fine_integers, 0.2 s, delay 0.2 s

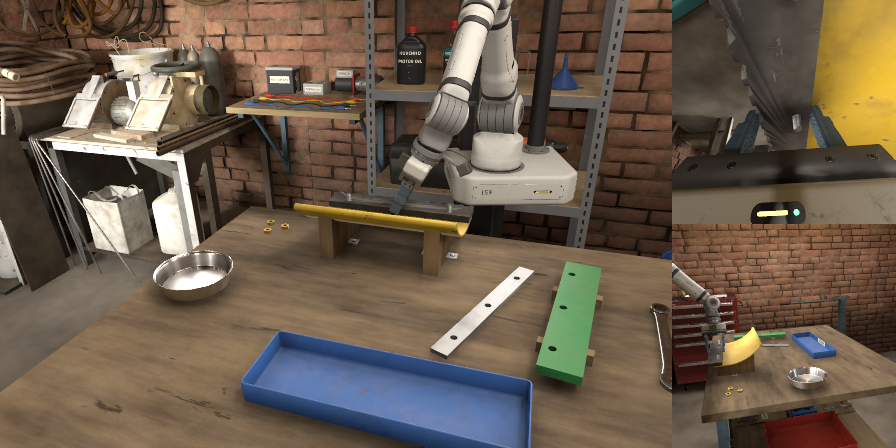R 501 -299 78, -13 -41 -90, 95 -30 0, 60. Base. Camera 1567 -335 529, -90 -9 -43, -8 100 -4
50068,-29943,7790,22892,16753,-5199,5985,0,0,0

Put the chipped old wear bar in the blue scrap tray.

50091,-29946,9014,22891,16753,-5193,4390,0,0,0
